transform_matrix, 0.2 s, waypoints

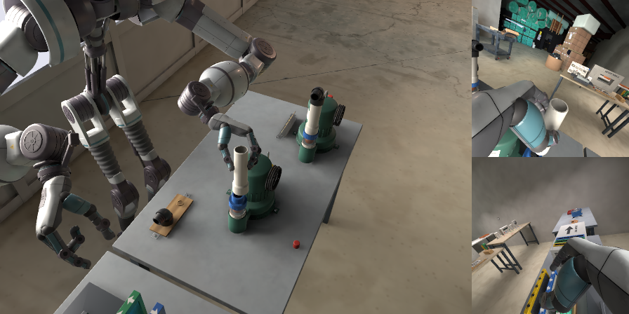R 663 -499 419, 74 21 -64, 26 -96 -1, 35, tips 21 20 153, 22 96 155, 9 55 93. L 672 -20 305, 61 -52 -60, -65 -76 0, 33, tips 22 -30 153, 34 -83 154, 9 -84 154. Base. Camera 1171 -657 1125, -45 55 -70, 77 64 1
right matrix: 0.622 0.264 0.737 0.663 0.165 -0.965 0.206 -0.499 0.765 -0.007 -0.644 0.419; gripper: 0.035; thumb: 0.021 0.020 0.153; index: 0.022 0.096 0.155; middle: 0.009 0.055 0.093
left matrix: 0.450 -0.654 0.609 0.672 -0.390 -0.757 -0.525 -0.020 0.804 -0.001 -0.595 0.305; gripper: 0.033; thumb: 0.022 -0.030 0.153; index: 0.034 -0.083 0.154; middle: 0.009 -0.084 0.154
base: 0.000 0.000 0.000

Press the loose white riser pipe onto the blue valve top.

right matrix: 0.622 0.264 0.737 0.663 0.165 -0.964 0.207 -0.498 0.765 -0.007 -0.644 0.418; thumb: 0.022 0.020 0.153; middle: 0.009 0.054 0.093
left matrix: 0.451 -0.657 0.604 0.669 -0.388 -0.754 -0.531 -0.024 0.804 0.005 -0.594 0.289; gripper: 0.019; thumb: 0.026 -0.075 0.135; index: 0.030 -0.061 0.147; middle: 0.008 -0.061 0.145
